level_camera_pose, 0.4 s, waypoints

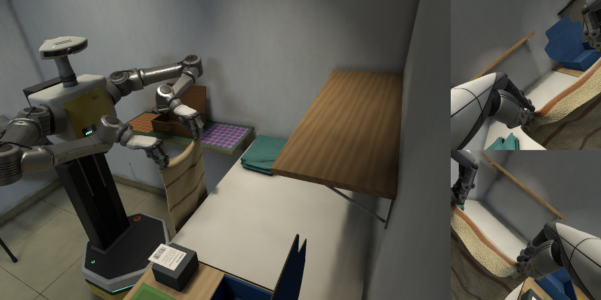R -292 593 919, 33 94 -8, 92 -34 -21, 0, tips 17 39 135, 26 54 136, 10 57 137, -12 51 132. L -187 594 1120, 27 94 -21, -75 34 57, 0, tips 17 -43 134, 26 -55 136, 5 -54 135, -11 -51 131. Base. Camera 904, -5 52 85, 100 10 0
R427648480533594492592466479000t500500500i500500500m500500500r500500500 L453648530527594479425534557000t500500500i500500500m500500500r500500500 B500500500

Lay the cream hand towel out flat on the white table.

R431680477524597495595476479000t506544477i492475487m495485492 L457680528519597485423524559000t505460478i492524488m501511493
